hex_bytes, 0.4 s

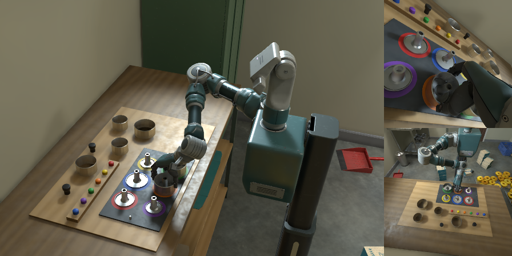R -55 1083 1183, 0 100 0, -86 0 50, 73, tips 14 3 125, 24 92 126, 6 91 125, -10 43 56, -22 42 51. Base. Camera 1135, 2 58 82, 100 -4 0

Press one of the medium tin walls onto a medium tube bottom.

7FC7F882F8008008006587E57FE7FF80F80C800800800800800800800800800800800800800
